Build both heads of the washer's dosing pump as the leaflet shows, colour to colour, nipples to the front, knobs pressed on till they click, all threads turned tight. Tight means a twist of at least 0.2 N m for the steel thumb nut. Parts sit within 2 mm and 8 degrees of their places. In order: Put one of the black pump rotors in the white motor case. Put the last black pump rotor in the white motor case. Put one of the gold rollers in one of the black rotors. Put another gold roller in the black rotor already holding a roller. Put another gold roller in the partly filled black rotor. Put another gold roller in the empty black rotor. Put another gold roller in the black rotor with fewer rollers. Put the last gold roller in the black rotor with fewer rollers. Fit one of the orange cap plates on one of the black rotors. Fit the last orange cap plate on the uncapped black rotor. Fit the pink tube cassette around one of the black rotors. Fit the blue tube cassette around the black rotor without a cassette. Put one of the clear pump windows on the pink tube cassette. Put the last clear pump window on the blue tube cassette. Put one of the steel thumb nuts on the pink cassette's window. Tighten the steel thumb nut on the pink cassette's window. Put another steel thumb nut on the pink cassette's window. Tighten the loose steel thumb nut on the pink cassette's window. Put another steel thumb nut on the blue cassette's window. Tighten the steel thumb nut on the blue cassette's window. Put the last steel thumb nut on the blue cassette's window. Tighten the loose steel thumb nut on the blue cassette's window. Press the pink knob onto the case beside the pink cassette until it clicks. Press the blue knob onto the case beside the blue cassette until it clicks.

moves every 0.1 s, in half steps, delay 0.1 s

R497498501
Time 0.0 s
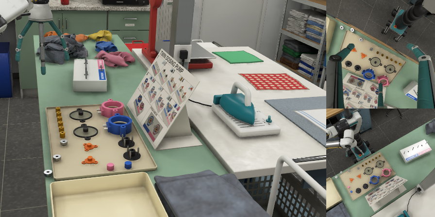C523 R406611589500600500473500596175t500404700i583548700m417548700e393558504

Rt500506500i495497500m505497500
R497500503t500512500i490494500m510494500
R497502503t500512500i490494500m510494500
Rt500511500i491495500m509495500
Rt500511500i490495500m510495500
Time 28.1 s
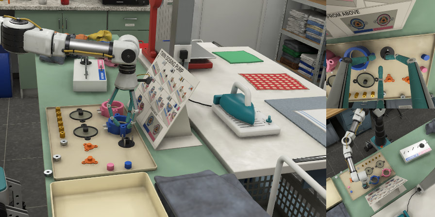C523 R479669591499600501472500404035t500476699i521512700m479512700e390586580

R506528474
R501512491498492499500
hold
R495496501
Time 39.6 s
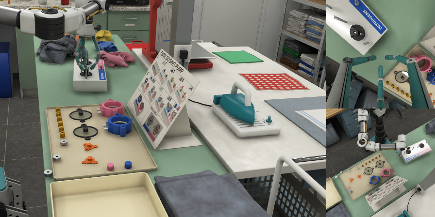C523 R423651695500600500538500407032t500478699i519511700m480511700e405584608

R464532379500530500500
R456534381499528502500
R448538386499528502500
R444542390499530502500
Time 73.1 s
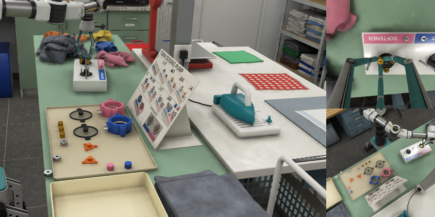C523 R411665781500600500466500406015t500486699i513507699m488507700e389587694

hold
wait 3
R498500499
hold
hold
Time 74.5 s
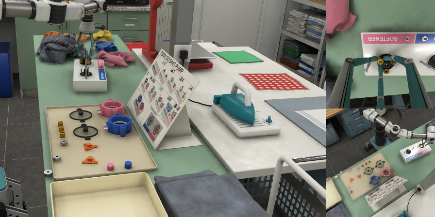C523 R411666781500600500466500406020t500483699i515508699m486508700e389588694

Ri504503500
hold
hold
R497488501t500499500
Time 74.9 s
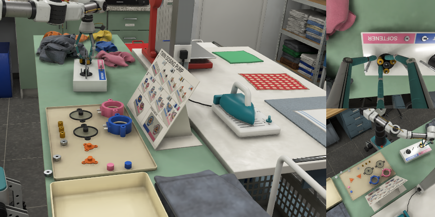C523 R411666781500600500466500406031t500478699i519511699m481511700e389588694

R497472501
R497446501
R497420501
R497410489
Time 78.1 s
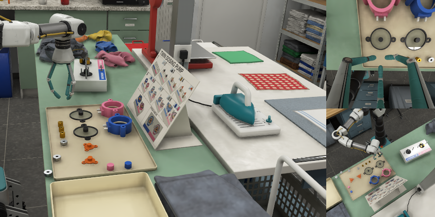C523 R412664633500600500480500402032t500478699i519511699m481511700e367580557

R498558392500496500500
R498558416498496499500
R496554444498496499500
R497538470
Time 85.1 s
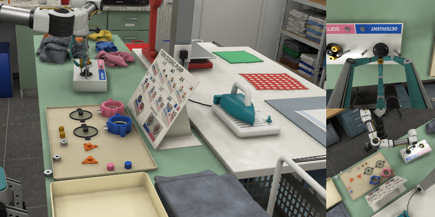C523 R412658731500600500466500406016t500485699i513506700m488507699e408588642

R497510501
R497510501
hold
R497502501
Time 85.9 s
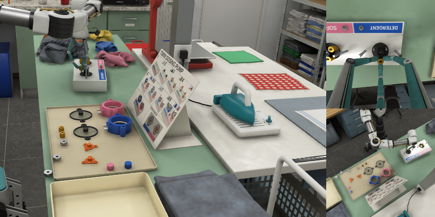C523 R412660731500600500466500406016t500485699i513506700m488507699e408589642

R496514502i495498498m504497498
R496522502
R496522502
R497518501
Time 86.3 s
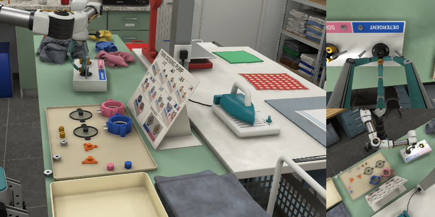C523 R412664731500600500466500406016t500485699i512507699m488507699e408591642

R497512501
R497506501
hold
hold
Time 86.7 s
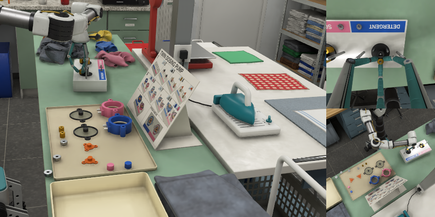C523 R412665731500600500466500406016t500485699i512507699m488507699e408592642

Rt500503499i497497499m503498499
Rt500501500i499499500m501499500
Rt500499500i501500500m499500500
Rt500498500i501501500m499501500
Rt500498500i502501500m498501500
Rt500498500i502501500m498501500
Rt500495500i505503500m495503500
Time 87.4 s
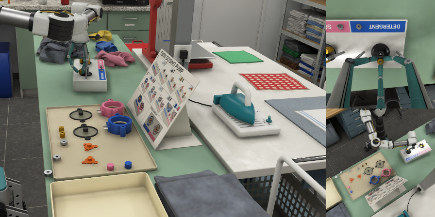C523 R412666731500600500466500406021t500483699i515508700m485508699e408592642

hold
Rt500497500
hold
R497494501i501501500m499501500
R497478501
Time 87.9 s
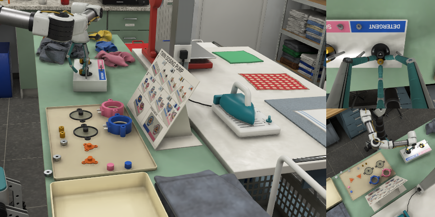C523 R412666731500600500466500406030t500478699i519511700m481510699e408592642

R497458501
R497430501
R498414496
R497420473500496500500
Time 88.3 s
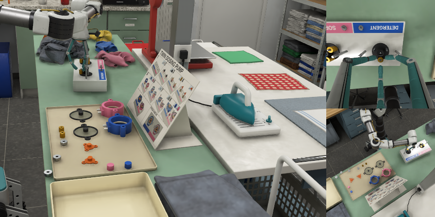C523 R412658731500600500466500406032t500478699i520511700m480511699e409587642

R498440443500494500500
R501464408500490500500
R503482381497490501500
R503496365497490501500e485494371
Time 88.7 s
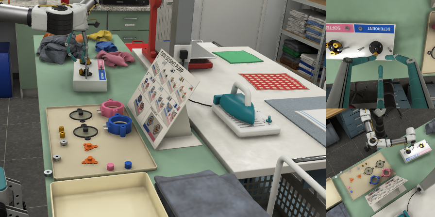C523 R412649721501600501470501405032t500478699i520511700m480511699e409584629

R501504359499490502500e475496360
R501508359499490502500
R500512358499490502500
R501514359497490501500
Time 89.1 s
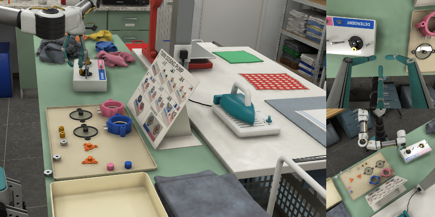C523 R413650697500600501476501403032t500478699i520511700m480511699e404583605

R501516359498490499500
R500520361498490499500
R500522361500490500500
R502522362499492502500
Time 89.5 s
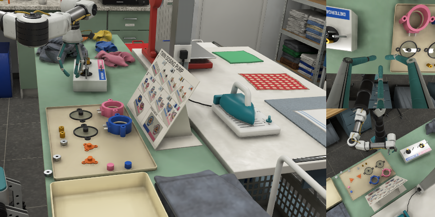C523 R414653672501600500481500402032t500478699i520511700m480511699e393583583

R502524362499492502500
R502526362499490502500
R502530362500490500500
R502532362498490499500
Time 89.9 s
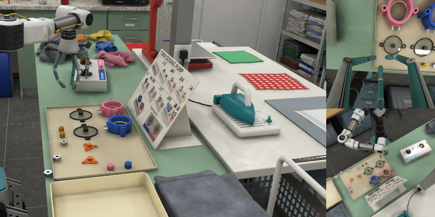C523 R415658649500600500487500401032t500478699i520511700m480511699e377581565

R501534364498490499500
R503538365498490499500
R503542368500490500500
R501550375500490500500
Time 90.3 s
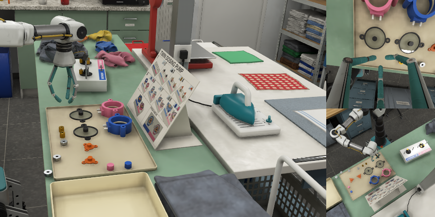C523 R415664625500600500493500400032t500478699i520511700m480511699e361577553

R500554389500490500500
R500552417498490499500
R499546446498492499500
R496530475498494499500
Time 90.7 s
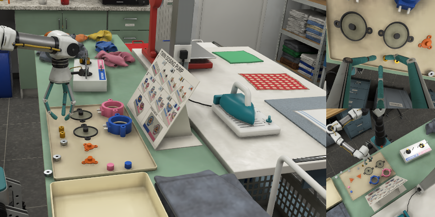C523 R416673607500600500499500400032t500478699i520511700m480511699e353575549

R498514492
hold
hold
hold
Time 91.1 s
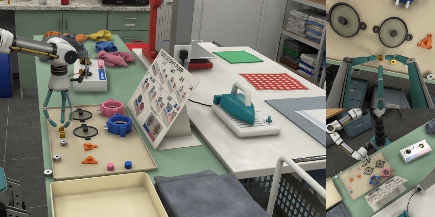C523 R416676605500600500501500400032t500478699i520511700m480511699e353575549

R498510503
R500522504
R498528503
R498522503
R497512501
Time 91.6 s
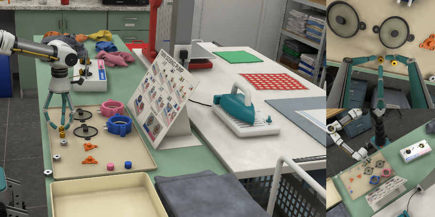C523 R416680605500600500501500400032t500478699i520511700m480511699e355576550

hold
hold
hold
Rt500502500i497498500m502499500
Rt500504500i496497500m504498500
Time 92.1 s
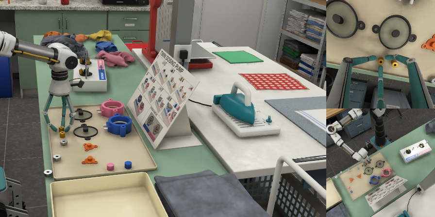C523 R416681605500600500501500400032t500478699i519511700m480511699e355576550

Rt500504500i496497500m504498500
Rt500504500i495498500m504498500
Rt500504500i495498500m504498500
Rt500504500i495498500m504498500
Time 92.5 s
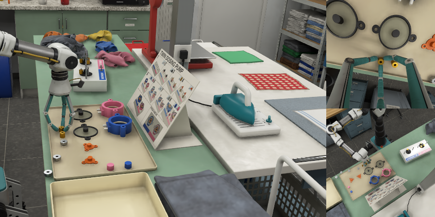C523 R416681605500600500501500400020t500484699i514508700m485509699e355576550

Rt500504500i499499500m504497500
Rt500500501m500500499
Rt500503499i493496498m505497498
Ri492496497m506497498
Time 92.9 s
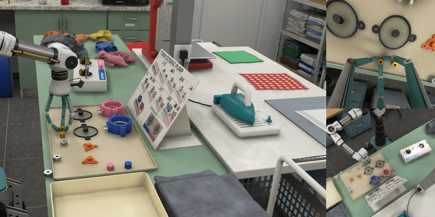C523 R416681605500600500501500400017t500486700i512507700m487508699e355576550

R496494502t500505498
R497474505
R497452512500502500500i494497498m507497498
R499434537500506500500t500504499
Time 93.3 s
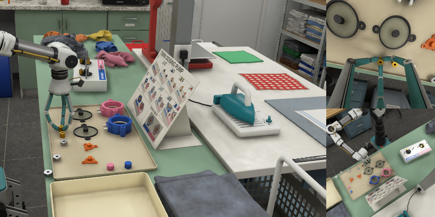C523 R416678606500600500500500400015t500487699i511507700m487508700e354575550

R500430567500508500500
R502432599500510500500
R503438618500510500500
R502444627500510500500
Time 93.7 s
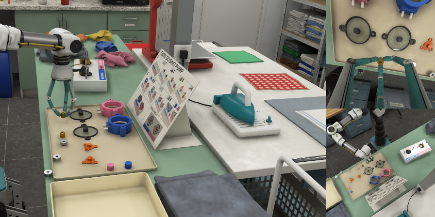C523 R417667619500600500495500400015t500487699i511507700m487508700e361577553

R503450629500510500500e584518554
R503456629500510500500
R505456630500510500500
R501460633500510500500
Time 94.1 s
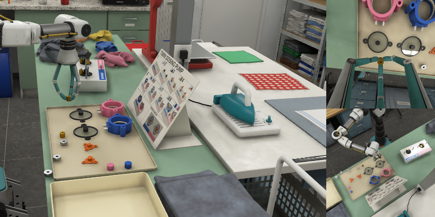C523 R418660641500600500489500401015t500487699i511507700m487508700e376581564

R501462633500510500500
R501466633500510500500
R501468633500508500500
R503468634501510498500e571504604
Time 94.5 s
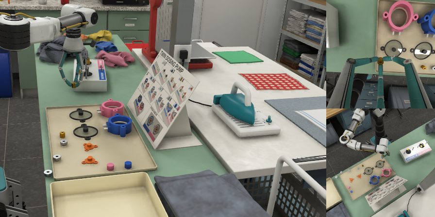C523 R419654664500600500483499401015t500487699i511507700m487508700e391583580

R502470635501510498500e566496608
R502472635501510498500
R502474635500510500500
R502476635500510500500
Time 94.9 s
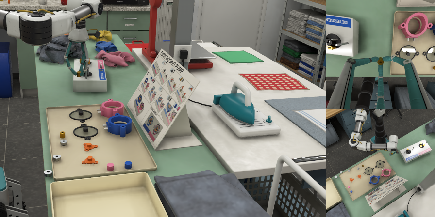C523 R420650686500600500478500403015t500487699i511507700m487508700e402582600

R502480635501510498500
R502484635501510498500
R503488634501510498500
R503494629501510498500
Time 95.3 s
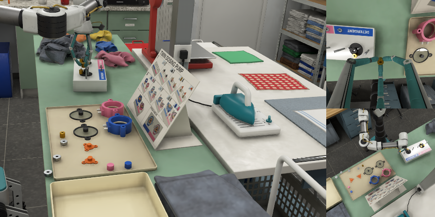C523 R421647709500600499472499404015t500487699i511507700m487508700e408582623

R502506619501508498500
R500526591501508498500
R500546560503506499500
R497554528
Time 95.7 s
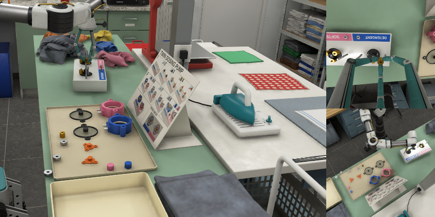C523 R421651727500600499467499406015t500487699i511507700m487508700e409584639

R497550510
R496532502
R497514501
hold
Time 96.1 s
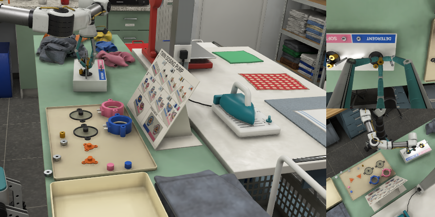C523 R421658728500600500467500406015t500487699i511507700m487508700e409587640

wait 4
R496498500
hold
hold
R497498501
hold
hold
R500498500498500499500
R500500500
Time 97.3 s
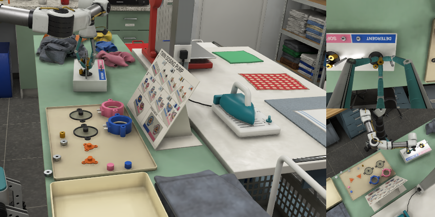C523 R421658728500600501467500406015t500487699i511507700m487508700e409587639

R500504500
R497508501
R497510501
R497510501
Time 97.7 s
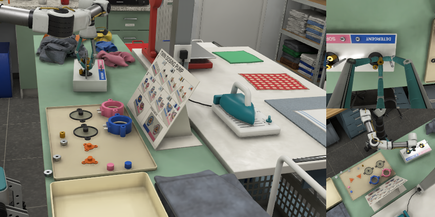C523 R422659728500600500467500406015t500487699i511507700m487508700e409588640

hold
hold
Ri495497499
hold
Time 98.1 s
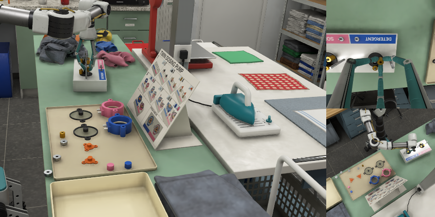C523 R422660728500600500467500406015t500487699i511507700m487508700e409588640

hold
R497506501
R497514501
R497522501
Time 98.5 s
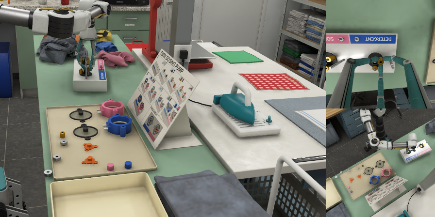C523 R422661728500600500467500406015t500487699i512507700m487508700e408589640

R497522501
R497518501
R497514501
hold
